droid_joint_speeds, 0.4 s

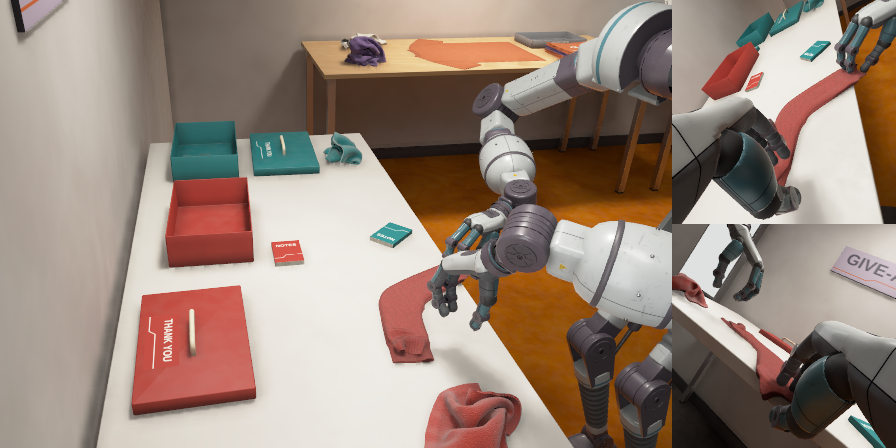R joints 44 60 -70 132 -44 -51 92, 536 -122 7, 59 20 -78, 74 24 62, 28, tips 21 34 153, 30 83 154, 6 82 154. L joints 79 50 -59 103 86 -62 -29, 697 156 97, 1 -1 -100, -34 94 -1, 41, tips 22 -27 153, 29 -89 155, 6 -89 154. Torso joints 463. Base. Camera 1248 976 789, -30 -83 -47, -94 33 2

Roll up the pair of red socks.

[0.04, -0.03, 0.00, -0.03, 0.02, 0.01, -0.01, 0.75, 0.000, 0.000, 0.000, 0.000, 0.000, 0.000, 0.000, 0.003, -0.001, 0.00, 0.00, 0.00, 0.00, 0.00, 0.00, 0.00, 0.66, 0.000, 0.000, 0.000, 0.000, 0.000, 0.000, 0.000, 0.000, 0.000, 0.000, 0.000, 0.000, 0.000]
